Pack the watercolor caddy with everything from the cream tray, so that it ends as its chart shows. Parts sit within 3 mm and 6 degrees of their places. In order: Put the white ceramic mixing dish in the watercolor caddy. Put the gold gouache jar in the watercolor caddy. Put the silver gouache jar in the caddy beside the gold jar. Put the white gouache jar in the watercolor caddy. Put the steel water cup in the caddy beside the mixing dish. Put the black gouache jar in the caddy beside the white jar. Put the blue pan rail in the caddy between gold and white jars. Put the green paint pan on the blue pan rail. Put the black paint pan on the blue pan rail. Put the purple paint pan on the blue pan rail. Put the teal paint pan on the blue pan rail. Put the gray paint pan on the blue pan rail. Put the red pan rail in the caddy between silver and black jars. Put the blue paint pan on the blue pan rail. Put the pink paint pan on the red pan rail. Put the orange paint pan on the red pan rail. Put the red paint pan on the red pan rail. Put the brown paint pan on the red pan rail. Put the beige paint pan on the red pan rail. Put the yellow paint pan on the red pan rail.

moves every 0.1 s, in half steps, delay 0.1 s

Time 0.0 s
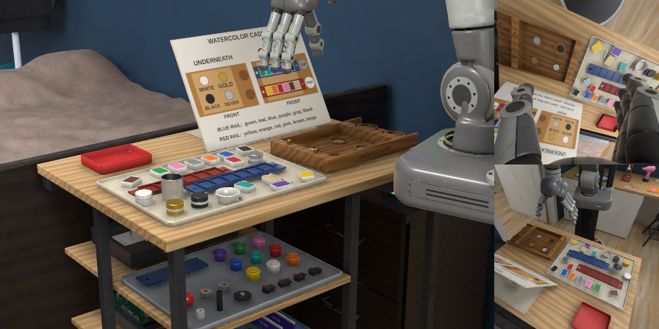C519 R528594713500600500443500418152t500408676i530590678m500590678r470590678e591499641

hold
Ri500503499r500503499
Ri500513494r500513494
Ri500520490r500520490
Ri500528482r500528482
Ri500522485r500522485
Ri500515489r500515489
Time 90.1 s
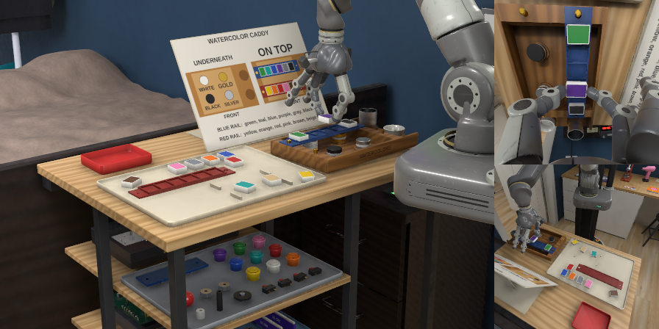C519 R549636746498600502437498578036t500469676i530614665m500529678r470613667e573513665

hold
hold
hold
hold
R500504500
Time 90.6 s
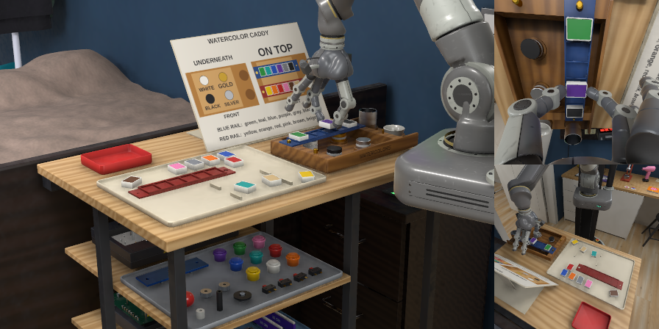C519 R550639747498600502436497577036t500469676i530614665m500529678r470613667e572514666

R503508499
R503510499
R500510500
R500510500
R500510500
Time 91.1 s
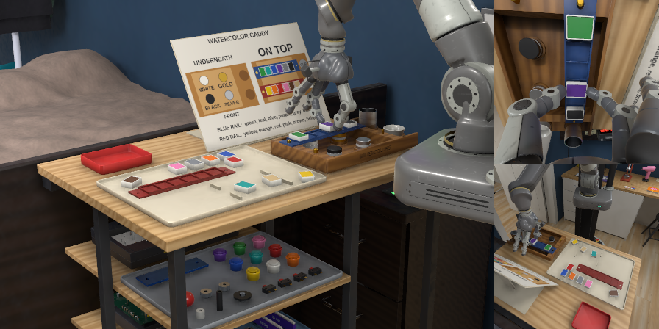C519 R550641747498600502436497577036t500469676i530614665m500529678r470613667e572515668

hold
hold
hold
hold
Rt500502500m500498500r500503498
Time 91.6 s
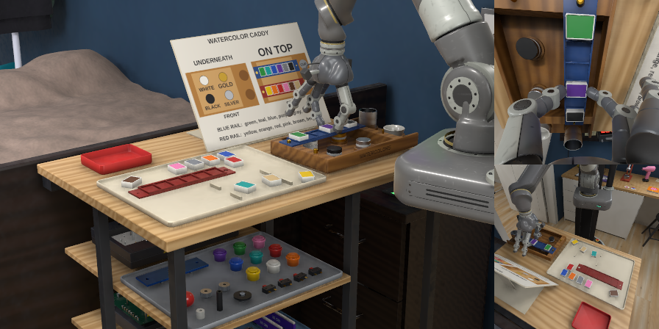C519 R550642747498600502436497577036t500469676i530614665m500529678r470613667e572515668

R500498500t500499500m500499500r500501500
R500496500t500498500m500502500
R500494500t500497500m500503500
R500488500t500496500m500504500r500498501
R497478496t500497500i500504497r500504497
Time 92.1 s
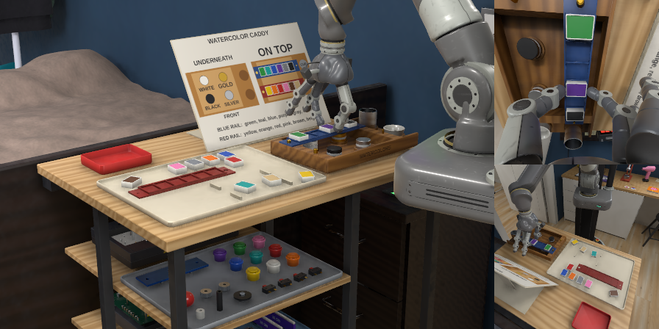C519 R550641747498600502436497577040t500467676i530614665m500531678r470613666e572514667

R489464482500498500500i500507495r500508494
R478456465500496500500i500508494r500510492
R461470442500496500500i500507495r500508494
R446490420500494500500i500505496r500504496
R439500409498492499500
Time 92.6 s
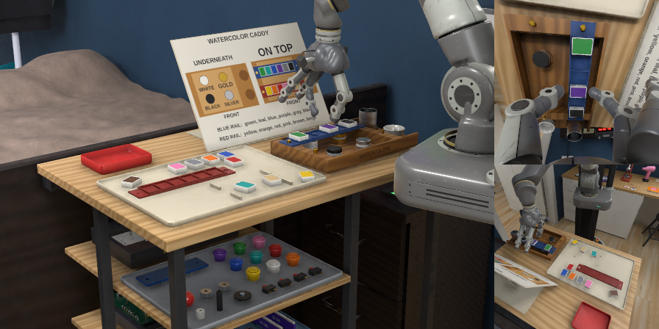C519 R543633737497600503434496575045t500465676i530623659m500533679r470621660e574508657

R439502409498492499500
R441504410500494500500r500502499
R439504409500494500500
R439502409498492499500
R439504409498492499500
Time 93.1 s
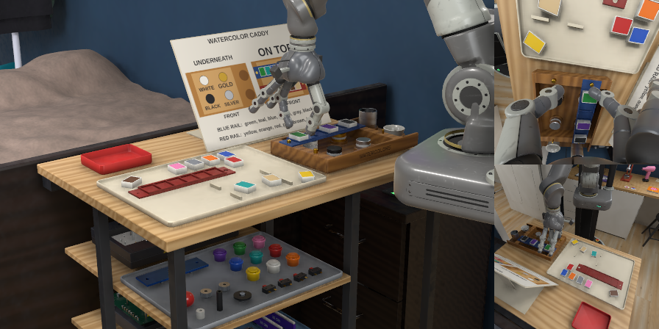C519 R526634711497600503429496571045t500465676i530624657m500533679r470625657e573505645

R439504409500494500500e487496461
R440504407500494500500
R439502409500492500500
R440504411497492501500
R442510411497494501500
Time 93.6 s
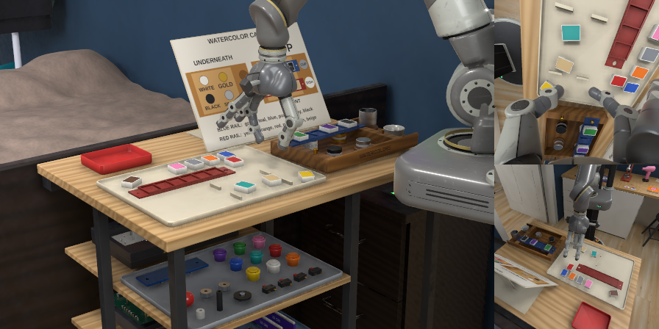C519 R510635688498600503425496566045t500465676i530624657m500533679r470625657e571504637

R444518416500494500500
R458534440500494500500
R477548467
R493544487
R499530497
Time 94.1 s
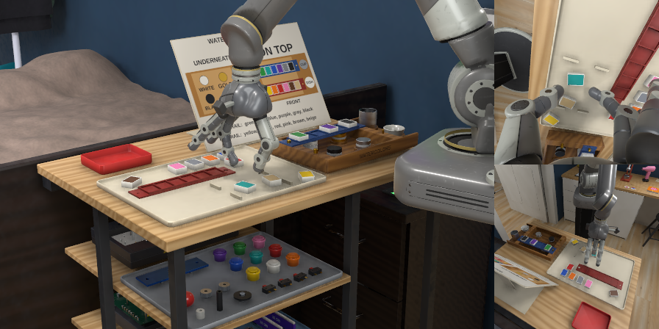C519 R498644669498600502422497562045t500465676i530624657m500533679r470625657e561508633

R500514500
hold
hold
hold
R502504501
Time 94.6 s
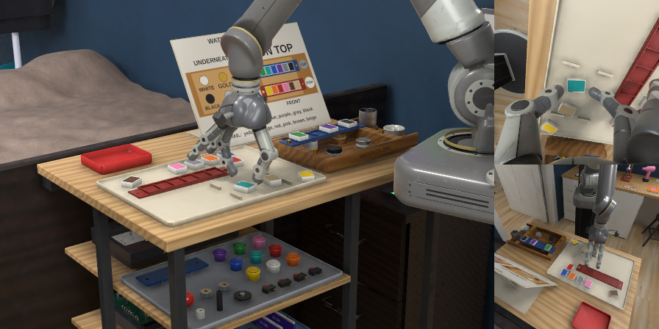C519 R497647669498600502422497562045t500465676i530624657m500533679r470625657e560508633

R500510500
R500518500
R499522502
R500520500
R500514500
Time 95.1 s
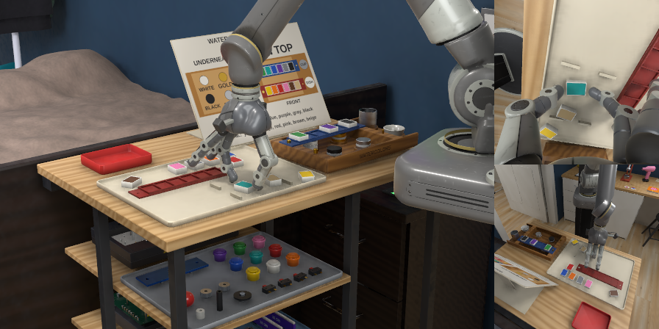C519 R497651669498600502422497562045t500465676i530624657m500533679r470625657e558510634

hold
hold
hold
Rt500505500m500494500
hold
Rt500505500m500494500
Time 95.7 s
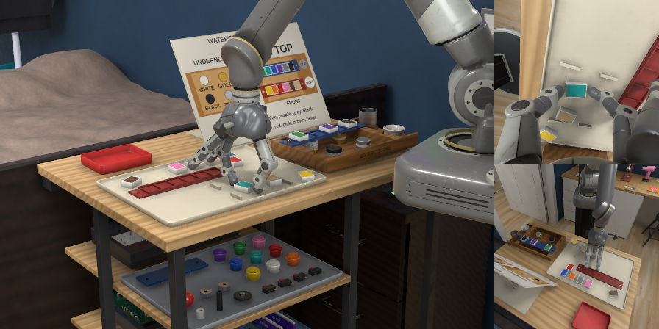C519 R497652669498600502422497562039t500467676i530624657m500529679r470625657e557510634

Rt500505500m500494500
Rt500502499i500499501m500495498r500498501
Rt500502499i500495504r500495504
R500492500i500493506r500493506
R502480501i500493506
R510464515i500494505r500494505
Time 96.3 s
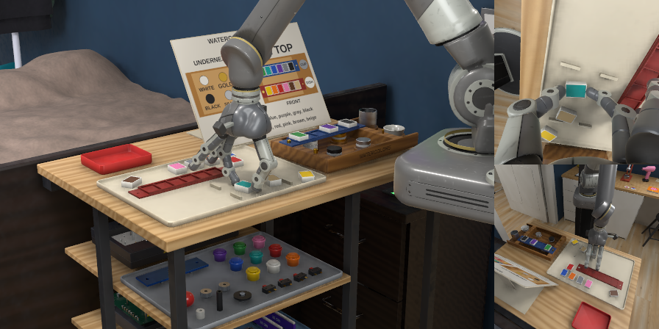C519 R497651669498600502422497562036t500468676i530619661m500527678r470620661e559509634

R525454541500504500500
R538456567500506500500
R549468585500508500500r500497502
R552478591500508500500
R553480594498508499500
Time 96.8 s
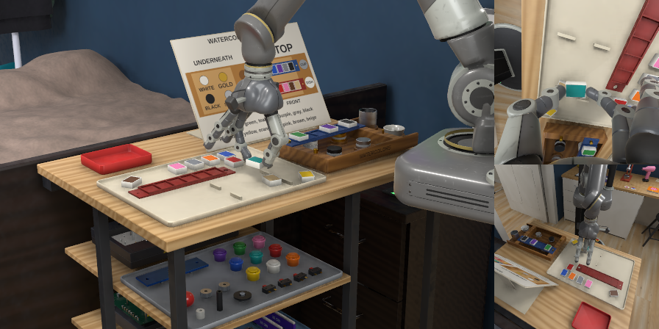C519 R507640685497600503425496566036t500468676i530615665m500527678r470614665e568506639

R555480595500508500500
R553480594500508500500
R554480592501510498500
R553482594501510498500
R553482594500508500500
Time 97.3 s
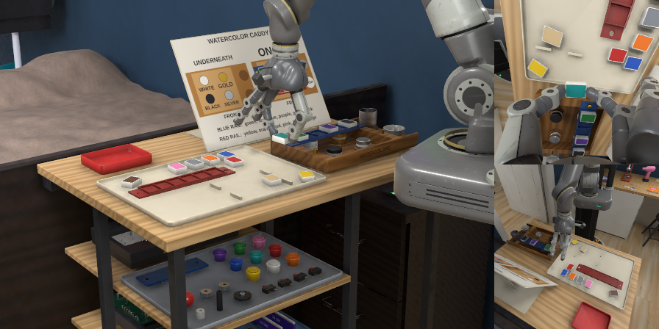C519 R522635711498600502431497572036t500468676i530615665m500527678r470613666e571506648

R553482594500508500500
R550494587503508499500
R543516574503506499500e487522539
R531532552500504500500e483522534
R512536523
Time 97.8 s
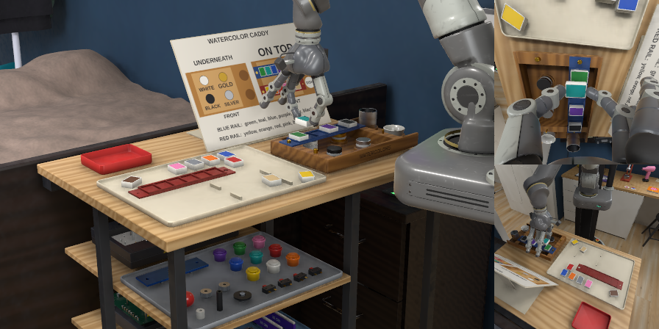C519 R536635734498600502436497576036t500468676i530615665m500527678r470613666e570511659

R503524504
R499510497
hold
hold
hold
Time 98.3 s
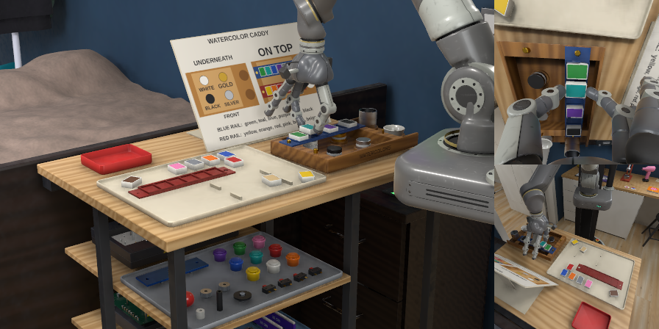C519 R537639736498600502436497577036t500468676i530615665m500527678r470613666e569512660

R500504500
R500508500
R500510500
R500508500
R500510500
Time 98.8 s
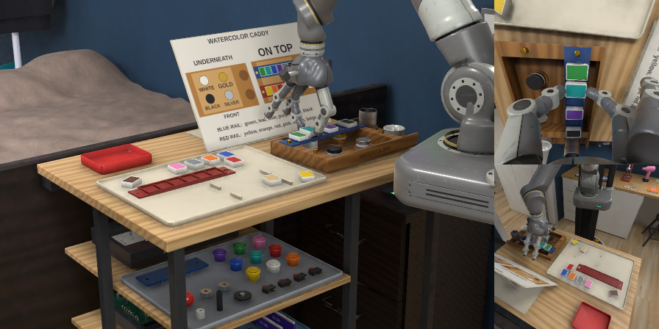C519 R537641736498600502436497577036t500468676i530615665m500527678r470613666e568513661

R500510500
hold
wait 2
Rt500502500m500499500
R500498500t500501500m500499500
R500496500t500498500m500501500
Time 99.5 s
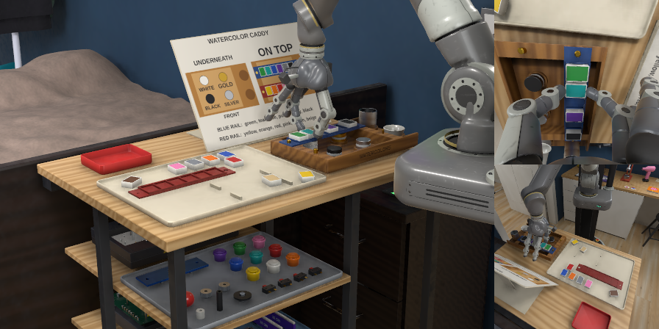C519 R537642736498600502436497577037t500468676i530615665m500528678r470613666e568513661

R500494500t500497500m500503500
R500486500
R495474497t500499500i500502498m500503500r500503498
R474462490i500506495r500507495
R449454481i500508494r500509493
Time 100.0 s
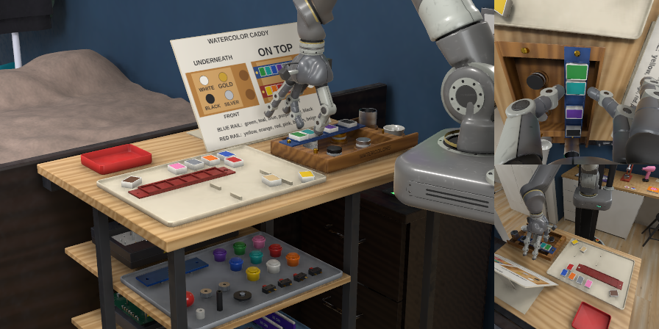C519 R536639736498600503436497577042t500465676i530615665m500531678r470614666e569512660

R424462469i500507494m500501500r500508494
R407474462498500499500i500505496
R399482460r500503497
R398484461498500499500
R398482461498500499500r500503497
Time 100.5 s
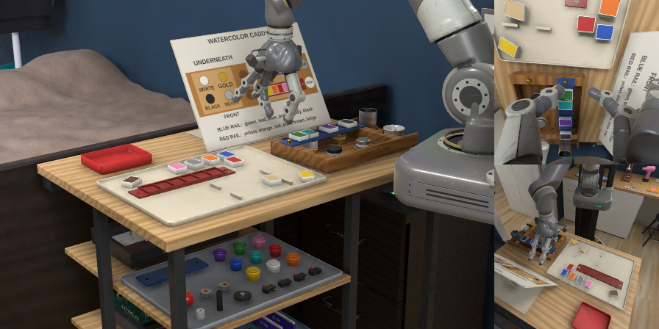C519 R515630727498600502436497577043t500465676i530625657m500532678r470622659e563512654

R401482461498500499500r500505496
R401482461
R401482461500500500500r500503497
R399484460498500499500
R402492462
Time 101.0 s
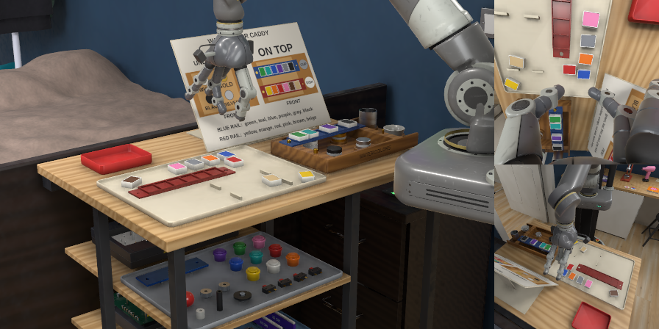C519 R484624715500600501436499577043t500465676i530625657m500532678r470625657e549521651

R417520468
R437552477
R467574489
R490580497
R502562501
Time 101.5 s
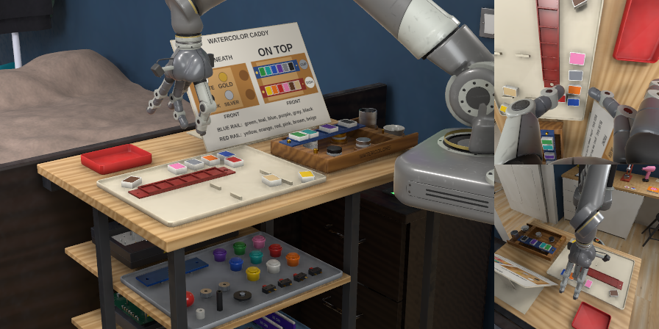C519 R466636709501600500436500577043t500465676i530625657m500532678r470625657e538532652

R503536502
R503516502
R502504501500502500500
hold
hold
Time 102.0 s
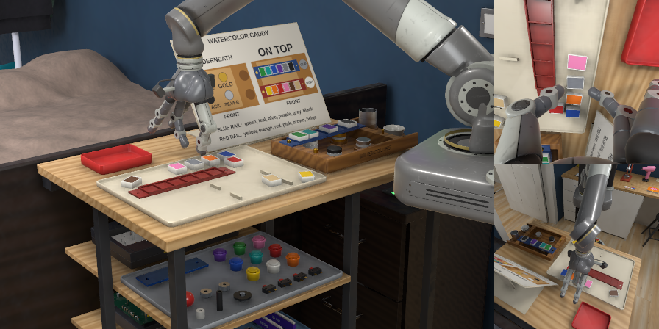C519 R467643709500600500437500577043t500465676i530625657m500532678r470625657e537533653

R502502501t500505500m500496500
R502504501m500495500
R500508500t500505500m500495500
R500510500t500505500m500495500
R500512500t500505500m500495500
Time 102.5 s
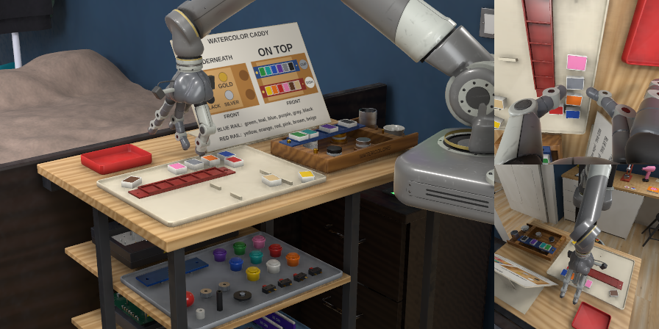C519 R467644709500600500437500577034t500470676i530625657m500528678r470625657e537534653

R500514500t500503499m500497499r500499501
R500516500t500503499i500497502m500496499r500495505
R500516500i500499500m500498499r500499501
R500514500t500502500i500498501m500497500r500496503
R500512500i500495504m500498500r500497502
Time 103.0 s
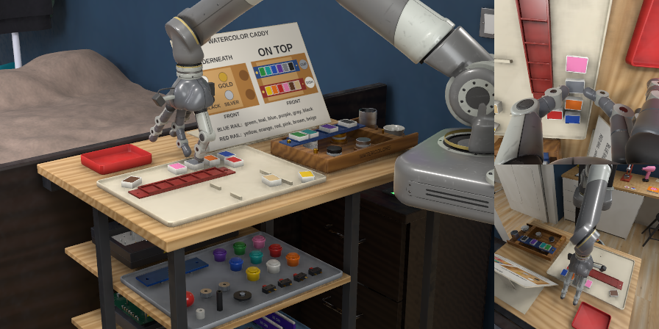C519 R467648709500600500437500578025t500474675i530622659m500523677r470622659e536535653

R500508500i500496504r500495504
R500504500i500503498r500504497
Rm500502501r500505496
Ri500505496
hold
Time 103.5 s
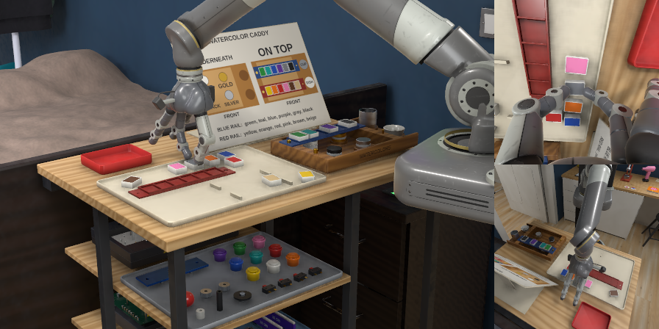C519 R467650709500600500437500577023t500476675i530624658m500522678r470623659e535536654

Rr500502498
Rt500503501m500496500
Rt500504501m500495500
Rt500504500m500495500
Rt500505500m500495500
Rt500506500m500495500
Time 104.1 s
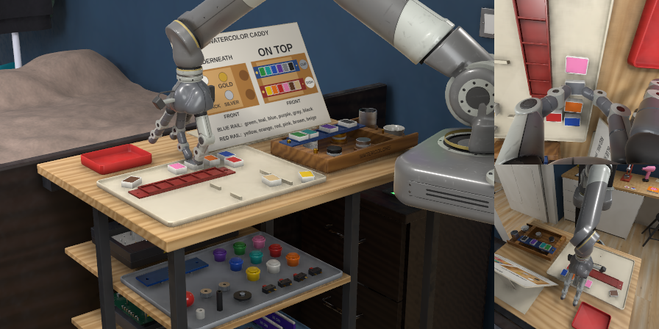C519 R467650709500600500437500577016t500479676i530624657m500518678r470622659e535536654

Rt500502499m500498499
R502500501t500503499i500498502m500496498r500500499
R502486501i500496503r500499501
R500466500i500495504r500498502
R500432500e513476484
R500408500i500495504r500499500
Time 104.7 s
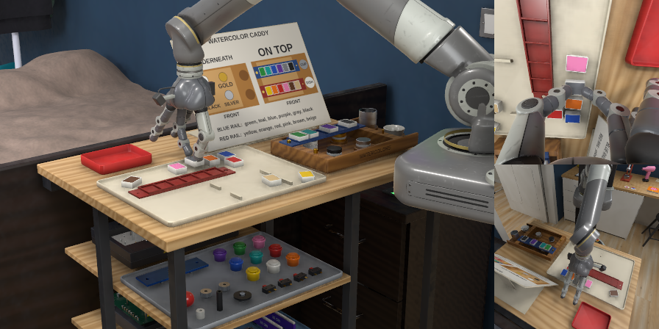C519 R467644709500600500437500577016t500479676i530620661m500519679r470619662e537533652

R506396501i500494504r500499501
R518402508
R550436526i500497502r500496503
R581476540i500499501r500499501
R596500549
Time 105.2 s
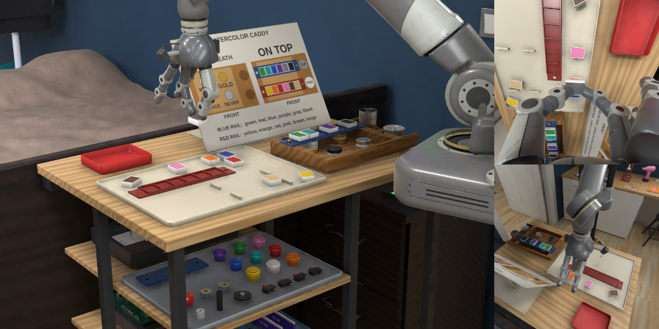C519 R472622712500600501437499577016t500479676i530614665m500519678r470618663e545524650

R598508550r500500499
R599510548r500500499
R599510548
R599512548r500497502
R596512549
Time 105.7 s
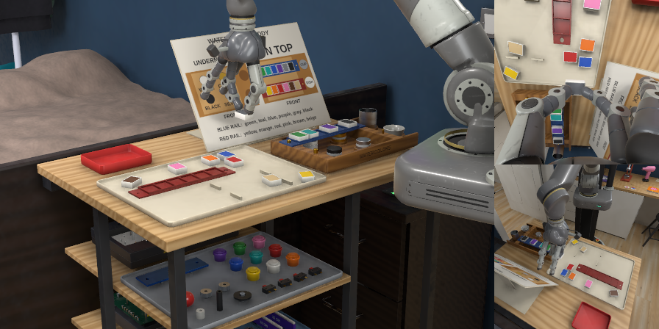C519 R502624726500600500437500577016t500479676i530613666m500519678r470617663e559515655

R596510549
R599510548
R599510548
R596510549
R596512549
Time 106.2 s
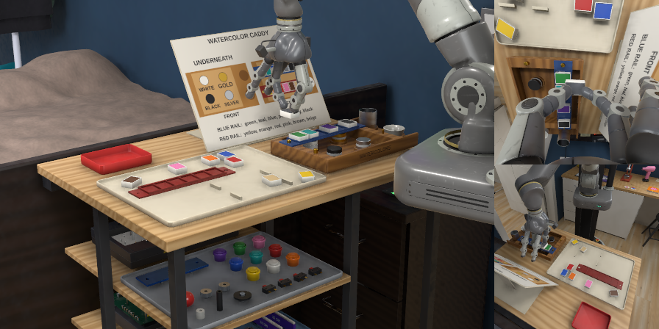C519 R527627738500600500437500577016t500479676i530613666m500519678r470613666e567513660

R597514547
R594520545
R582528541
R552532527e502512524
R521530512e494512515
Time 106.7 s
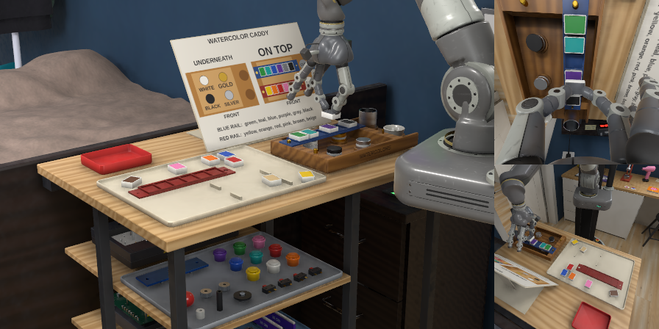C519 R553632751500600500437500577016t500479676i530613666m500519678r470613666e574514668

R505520503e494508506
hold
hold
hold
R500504500500498500500
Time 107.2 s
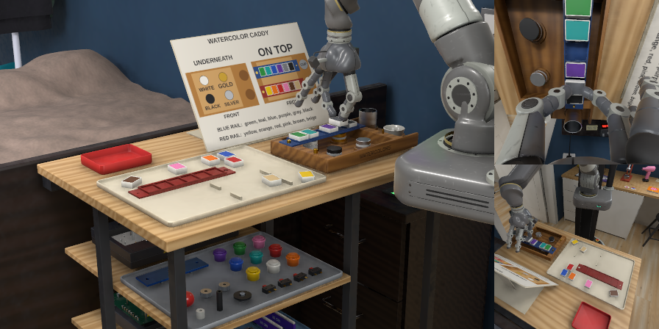C519 R556637753500600500437500577016t500479676i530613666m500519678r470613666e573516670

R500506500
R501508498
R499510497
R500510500
R500510500
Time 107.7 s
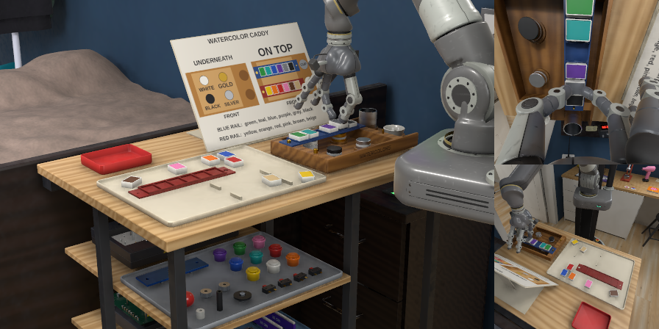C519 R556639752500600500436500577016t500479676i530613666m500519678r470613666e573516671

R500506500
hold
hold
Rt500502499i500501499m500496499r500501499
R500498500t500498499i500505496m500501499r500506496
R500496500t500493499i500510492m500506499r500510492
